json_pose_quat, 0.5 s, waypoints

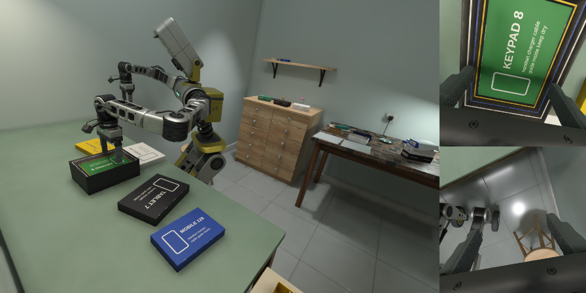R 370 -300 162, 0 0 -100, 35 -94 0, 92. L 429 284 97, 0 0 -100, 51 -86 0, 105. Base. Camera 340 1134 526, -37 -83 -41, -93 36 11
{"right": {"position": [0.370, -0.300, 0.162], "rotation": [0.002, -0.985, -0.175, 0.000], "gripper": 0.092}, "left": {"position": [0.429, 0.284, 0.097], "rotation": [0.000, -0.965, -0.262, 0.000], "gripper": 0.105}, "base": [0.000, 0.000, 0.000]}

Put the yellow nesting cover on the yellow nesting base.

{"right": {"position": [0.404, -0.246, 0.152], "rotation": [0.002, -0.956, -0.294, 0.000], "gripper": 0.045}, "left": {"position": [0.437, 0.272, 0.117], "rotation": [0.000, -0.986, -0.169, -0.001], "gripper": 0.065}}
